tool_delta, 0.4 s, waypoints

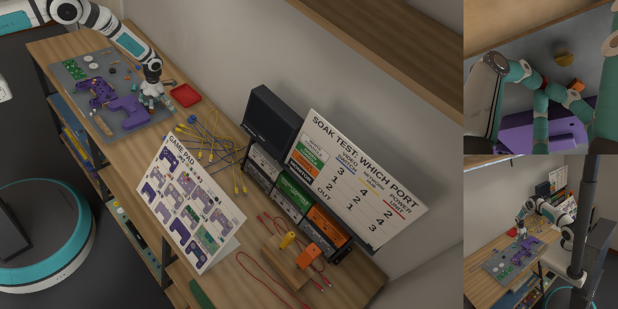R -179 1154 1164, 0 100 0, -57 0 -82, 8, tips 0 -12 133, 105 -34 136, 8 10 133, -7 10 133, -108 -35 133. Base. Camera 1983, 13 78 62, 99 -17 0

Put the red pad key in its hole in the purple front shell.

R500500497500500500492t500502499i503499497m499498499r502498498l506502504
